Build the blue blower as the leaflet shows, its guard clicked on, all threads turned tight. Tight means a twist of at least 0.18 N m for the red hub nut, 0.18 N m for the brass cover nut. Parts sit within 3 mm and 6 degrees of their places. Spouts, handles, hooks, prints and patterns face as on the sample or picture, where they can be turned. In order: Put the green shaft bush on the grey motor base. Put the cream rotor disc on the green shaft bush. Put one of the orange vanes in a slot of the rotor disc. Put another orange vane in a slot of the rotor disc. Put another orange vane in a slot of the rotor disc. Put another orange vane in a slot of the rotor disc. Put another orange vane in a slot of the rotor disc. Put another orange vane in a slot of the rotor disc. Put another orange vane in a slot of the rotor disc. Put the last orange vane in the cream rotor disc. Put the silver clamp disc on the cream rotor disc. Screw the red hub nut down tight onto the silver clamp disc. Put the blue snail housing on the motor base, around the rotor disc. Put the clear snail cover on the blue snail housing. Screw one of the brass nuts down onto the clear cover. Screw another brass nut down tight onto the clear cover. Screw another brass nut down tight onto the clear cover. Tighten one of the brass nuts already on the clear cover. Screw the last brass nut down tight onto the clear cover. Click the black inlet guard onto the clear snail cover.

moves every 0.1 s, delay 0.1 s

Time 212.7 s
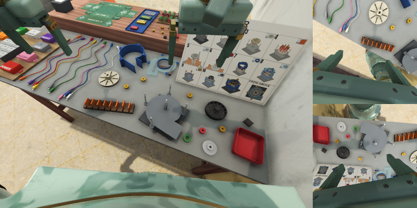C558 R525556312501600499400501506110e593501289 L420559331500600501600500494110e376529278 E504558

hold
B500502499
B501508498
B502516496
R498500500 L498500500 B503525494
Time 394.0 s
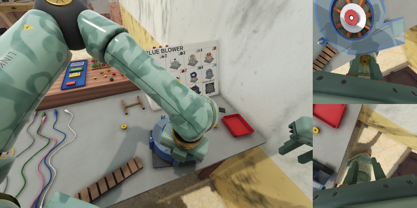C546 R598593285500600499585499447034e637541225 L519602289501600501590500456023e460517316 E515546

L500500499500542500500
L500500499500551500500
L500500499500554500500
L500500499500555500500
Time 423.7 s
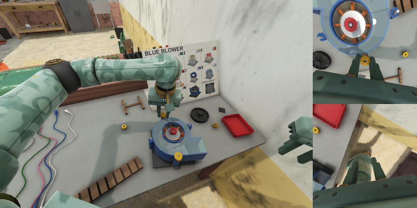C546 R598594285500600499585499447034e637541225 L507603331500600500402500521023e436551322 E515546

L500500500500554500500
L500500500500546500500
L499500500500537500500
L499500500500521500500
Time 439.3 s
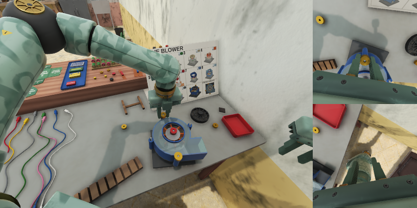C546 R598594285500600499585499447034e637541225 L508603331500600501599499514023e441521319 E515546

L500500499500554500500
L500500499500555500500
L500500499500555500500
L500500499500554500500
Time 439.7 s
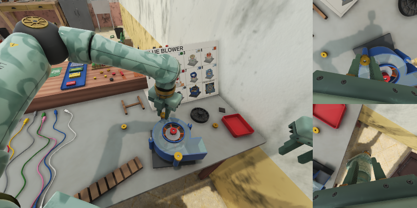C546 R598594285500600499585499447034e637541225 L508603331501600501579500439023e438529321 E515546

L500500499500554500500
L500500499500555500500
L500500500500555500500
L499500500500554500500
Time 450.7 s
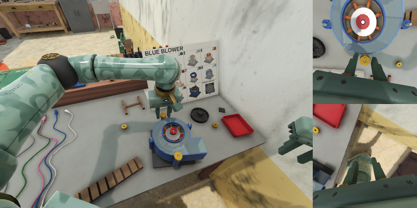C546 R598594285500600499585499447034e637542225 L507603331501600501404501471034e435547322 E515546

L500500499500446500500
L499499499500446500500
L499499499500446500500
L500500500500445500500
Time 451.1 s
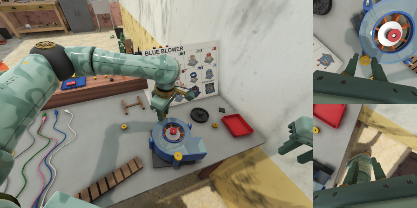C546 R598594285500600499585499447034e637542225 L507603331501600501457501410034e436540322 E515546

L500500500500445500500
L500499499500445500500
L500499499500445499500
L500499499500446499500
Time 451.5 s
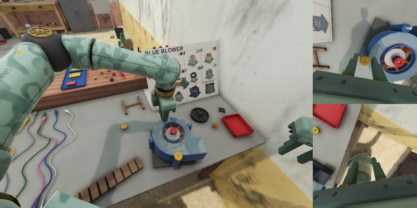C546 R598594285500600499585499447034e637542225 L508603331500600501538501407034e438533322 E515546

L500499500500446500500
L500500500500446500500
L500500499500453500500
L499499499500463500500
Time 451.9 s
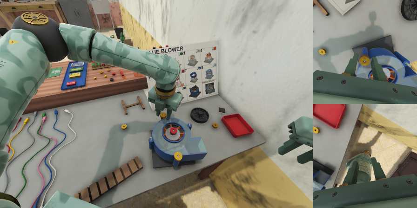C546 R598594285500600499585499447034e637542225 L508604331500600501593500463034e440526321 E515546

L499499500500477500500
L500499500500490500466
hold
L500500499500505500500
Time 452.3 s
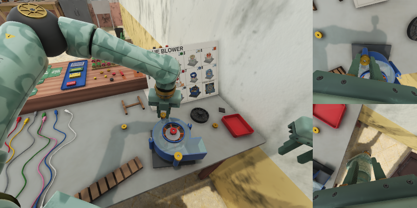C546 R598594285500600499585499447034e637542225 L508603331500600501600500492023e441522320 E515546

L500500499500522500500
L500501499500538500500
L500502499500547500500
L500504499499546500500
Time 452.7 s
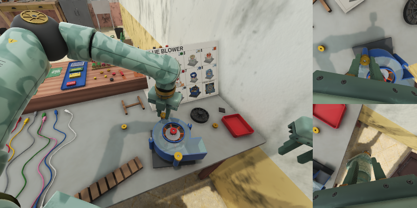C546 R598594285500600499585499447034e637542225 L508603331500600501589500454023e440525320 E515546

L500504499499528500500
L500504499500510500500
hold
hold
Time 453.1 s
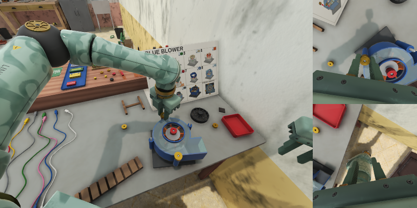C546 R598594286500600499585499447034e637542225 L508603331501600501568500426023e439529321 E515546

L500504499499521500500
L500505499499542500500
L500505499500549500500
L500505499500546500500
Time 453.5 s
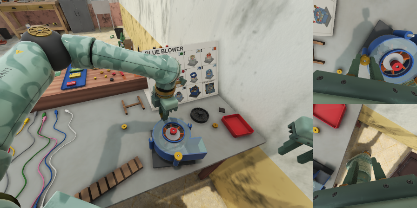C546 R598594286500600499585499447034e637542225 L508603331501600501534501406023e438532322 E515546

L500505500500529500500
hold
L500505500500502500500
hold
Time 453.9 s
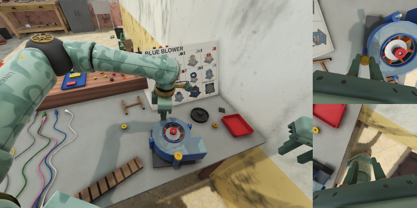C546 R598594286500600499585499447034e637542225 L508603331501600501499501400023e437536322 E515546

hold
L500505500500522500500
L500505500500544500500
L500505500500551500500
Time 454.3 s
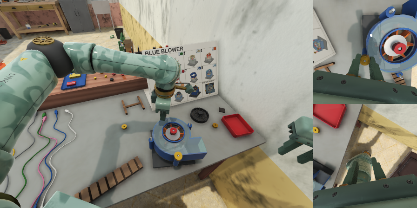C546 R598594286500600499585499447034e637542225 L508603331501600501476501403023e437537322 E515546

L500505500500548500500
L500505500500530500500
hold
L500505500500502500500
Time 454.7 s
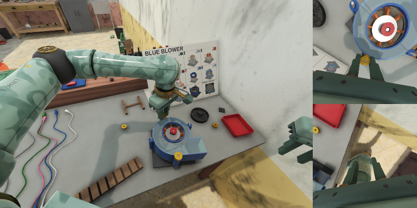C546 R598594286500600499585499447034e637542225 L508603331501600501429501429023e436542322 E515546

hold
L500505500500503500500
L500505500500518500500
L500505500500535500500
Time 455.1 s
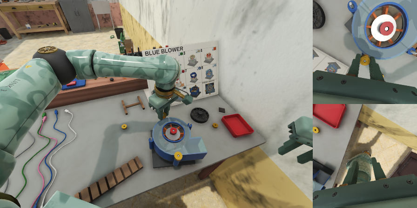C546 R598594286500600499585499447034e637542225 L508603331501600501425501434023e436543322 E515546

L500505500500543500500
L500505500500541500500
L500505500500526500500
L500505500500511500500
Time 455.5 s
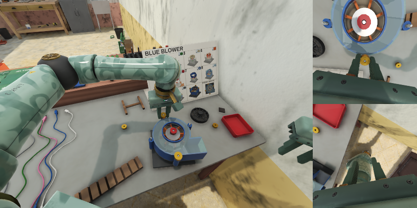C546 R598594286500600499585499447034e637542225 L508604331501600500401501483023e436547322 E515546

hold
hold
L500505500500516500500
L500505500500528500500
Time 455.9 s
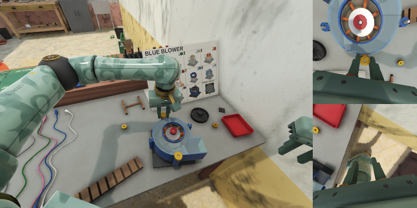C546 R598594286500600499585499447034e637542225 L508604331501600500401501490023e436548322 E515546

L500505500500522500500
hold
hold
L500502500
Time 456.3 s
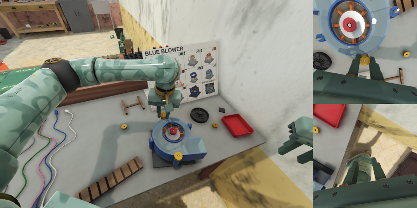C546 R598594286500600499585499447034e637542225 L508604331501600500401501513023e436550322 E515546

L500501500500502500510
L500500500
hold
hold
L499498499
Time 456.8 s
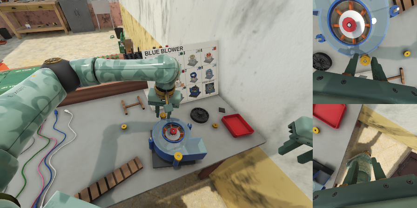C546 R598594285500600499585499447034e637541225 L507604331501600500401501514033e435550322 E515546

L499488499
L498478500500499500500
L490479501501491501500
L479487502500480500506
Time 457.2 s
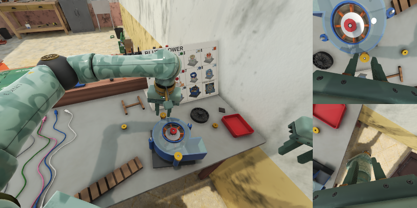C546 R598594285500600499585499447034e637542225 L507599331501600500401501514033e435546322 E515546

L464498504500466500500
L452508505500454500500
L447518505500450500500
L446526505499449500500
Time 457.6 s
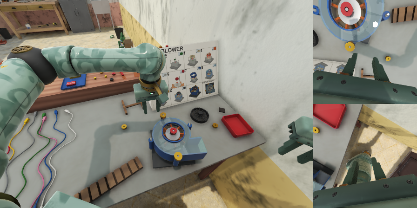C546 R598594285500600499585500447034e637542225 L493597333501600501406501466039e421541319 E515546

L448535506499450500500
L452539506500453500500
L459540504500461501500
L469536502500471501500
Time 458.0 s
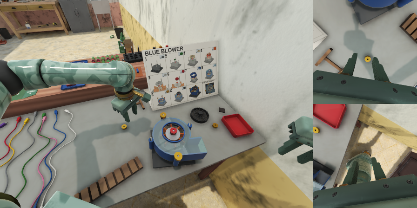C546 R598594285500600499585500447034e637542225 L470612335501600501455501411039e402546311 E515546

L480526501500481500500
L489515501500490500500
L496506501
L499502500500499500500
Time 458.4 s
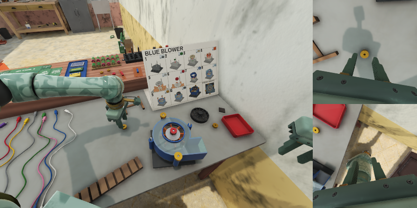C546 R598594285500600499585499447034e637542225 L460624336501600501485501401039e396551307 E515546

hold
hold
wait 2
L501499500
L501498500
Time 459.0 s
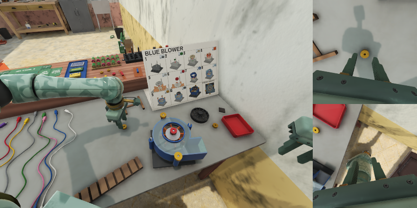C546 R598594285500600499585499447034e637542225 L460624336501600501486501401039e396551306 E515546

hold
hold
hold
L500502500500498500500
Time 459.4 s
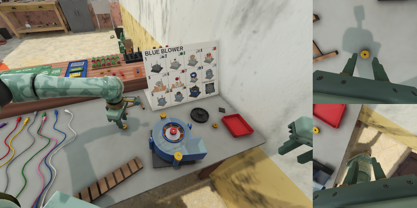C546 R598594286500600499585499447034e637542225 L460624336501600501486501401039e396551307 E515546

L500504500500496500500
L500505499500495500500
L500504499500494500500
L500504500500495500500
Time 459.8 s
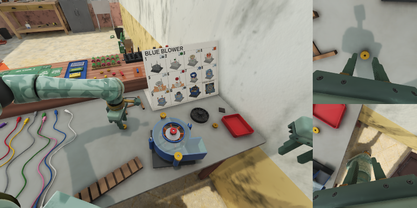C546 R598594285500600499585499447034e637542225 L460626336501600501492501400039e396551307 E515546

L499504500500495501500
L499504499500495501500
L500505499500495500500
L500510500
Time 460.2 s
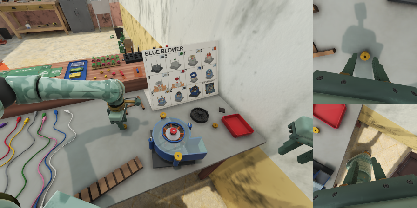C546 R598594285500600499585499447034e637542225 L460628336500600501500501400039e397552307 E515546

L500514500
L500511500
L500507499
hold
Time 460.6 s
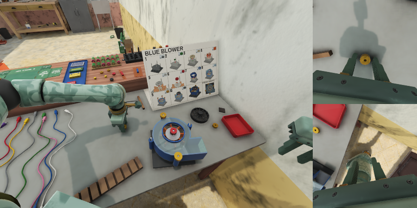C546 R598594285500600499585499447034e637542225 L460633336500600501502501400039e398555307 E515546

hold
L500499500500500500460
hold
hold
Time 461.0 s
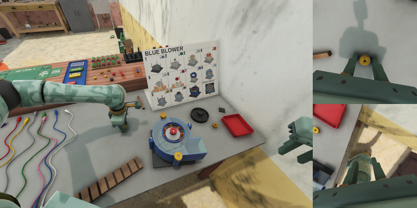C546 R598594285500600499585499447034e637542225 L460633336500600501502501400024e398555307 E515546

hold
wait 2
L500490499501499500500
L503479497501495500500
L512468489500484500500
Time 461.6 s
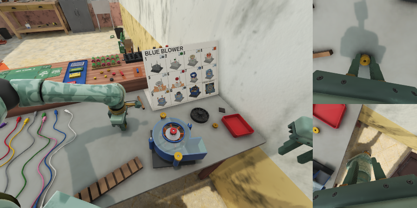C546 R598594285500600499585499447034e637542225 L460630336500600502503502400024e398554307 E515546

L521462481499472500500
L529459474499461500500
L534458470499455500500
L535460468500453500500
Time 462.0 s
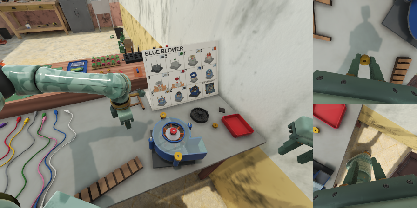C546 R598594285500600499585499447034e637542225 L471614327500600501548501412024e400546310 E515546

L535463467500452500500
L535467468499452500500
L535471468499452499500
L531477472500458499500
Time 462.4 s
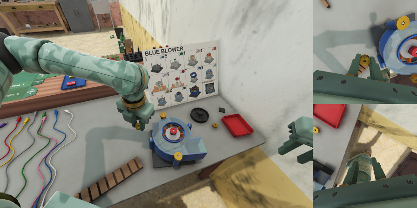C546 R598594285500600499585499447034e637542225 L486598314500600501594500466024e413531316 E515546

L524484478499467500500
L516490485499478500500
L509495491500487499500
L504498496500494499500
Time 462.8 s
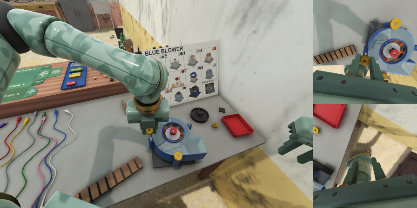C546 R598594286500600499585499447034e637542225 L496592305500600501600500509024e426519317 E515546

hold
hold
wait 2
L499500499
hold
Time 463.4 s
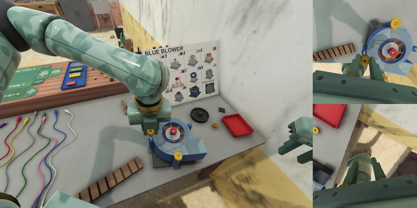C546 R598594285500600499585499447034e637542225 L496592305501600501599499512024e427518317 E515546

hold
hold
L500508499
L500516499
L500516499
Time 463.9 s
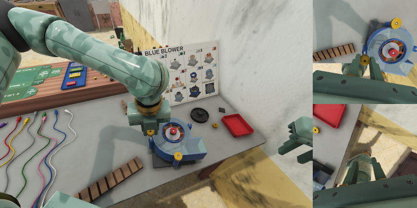C546 R598594286500600499585499447034e637542225 L496594305501600501599499512024e428519318 E515546

L500511500
L500506500
L500503499
L500503499
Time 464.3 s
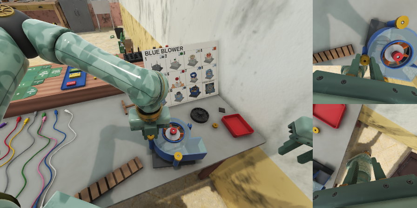C546 R598594285500600499585499447034e637542225 L496599305501600501599499512024e428523319 E515546

L500503500
L500503500
L499504499
L499505499
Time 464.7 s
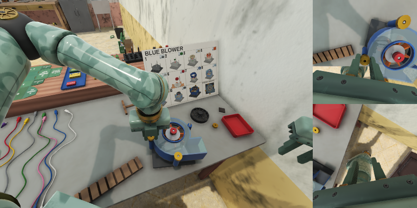C546 R598594285500600499585499447034e637542225 L496601305501600501599499512024e429524319 E515546

L500504500
L500502500
hold
hold
L500501500500514500500
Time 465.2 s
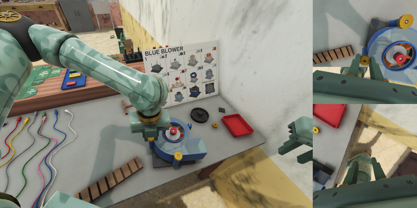C546 R598594286500600499585499447034e637542225 L496602305501600501599499512024e429525319 E515546

L500500500500530500500
L500500500500542500500
L500500500500548500500
L500500500500552500500
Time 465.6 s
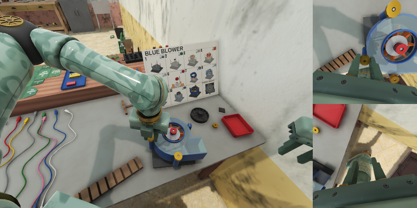C546 R598594285500600499585499447034e637542225 L496602305501600501596499473024e428528320 E515546

L500500500500552500500
L500500500500552500500e497517502
L500500500500552500500
L500500500501552500500
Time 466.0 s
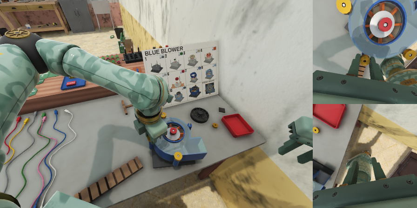C546 R598594285500600499585500447034e637541225 L496602305501600501549500413024e427534320 E515546

L500500500501552500500
L500500500500552500500
L500500500500552500500e499518499
L500500500500552500500
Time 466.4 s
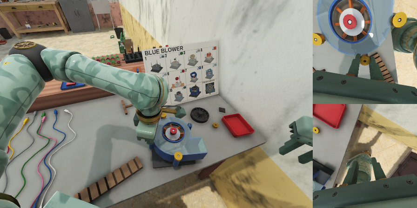C546 R598593285500600499585500447034e637541225 L496602304500600501472501404024e426540321 E515546

L500500500500552500500
L500500500500552500500
L500500500500552500500
L500500500500552500500e498519499
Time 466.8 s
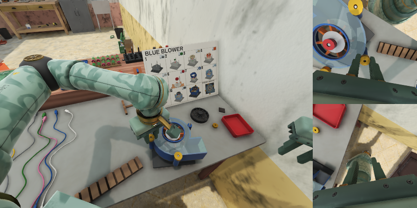C546 R598594286500600499585499447034e637542225 L496602305500600501412501453023e426548320 E515546

L500500500500553500500
L500500500500552500500
L500500500500552500500
L500500500500552500500e501519496
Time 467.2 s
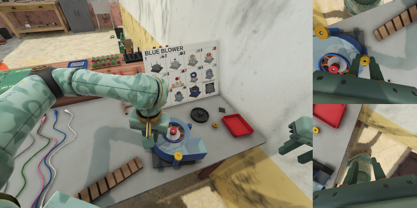C546 R598594285500600499585499447034e637541225 L496602304500600501404500529023e426555320 E515546

L500500500500553500500
L500500500500553500500
L500500500500551500500
L500500500500544500500
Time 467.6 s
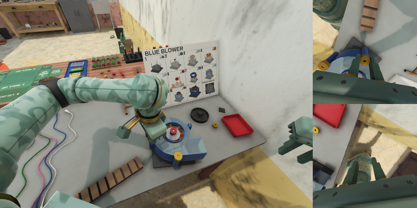C546 R598594286500600499585499447034e637542225 L496603305500600501455499589023e426562318 E515546

L500500500500535500500e503514497
L500500500500520500500
L500500500500507500500
hold
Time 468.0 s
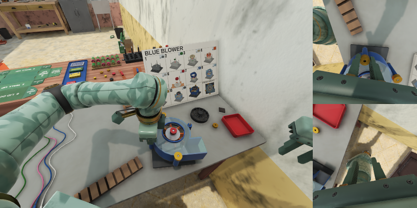C546 R598594285500600499585499447034e637541225 L495602304500600501504499600023e427567317 E515546

hold
L500500500500498500510
L500500500500494500500
L500500499500483500500
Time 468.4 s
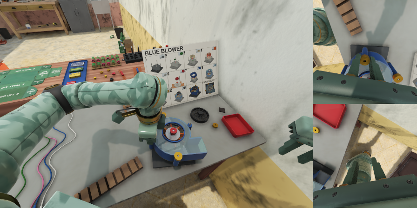C546 R598594285500600499585499447034e637541225 L496602305500600501505499600033e427567317 E515546

L500500499500470500500
L500499499500458500500
L500499500500449500500e497484504
L500500500500446500500
